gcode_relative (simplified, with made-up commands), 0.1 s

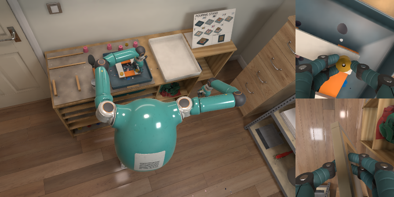R 302 -528 -14, 1 0 -100, 96 27 1, 9, tips 0 -13 144, 12 13 145, -12 11 146. L 527 -11 71, 0 1 -100, -85 -53 0, 17, tips 0 18 145, 12 -18 146, -12 -16 146. Base. Camera -428 199 1476, 44 -17 -88, -12 -98 13

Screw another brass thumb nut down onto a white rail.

T1 G91 G1 X0.0 Y0.0 Z0.0 A0.0 B0.0 C0.0 S0.4
T2 G91 G1 X-0.3 Y0.0 Z0.0 A-0.1 B0.0 C-12.1 S2.4
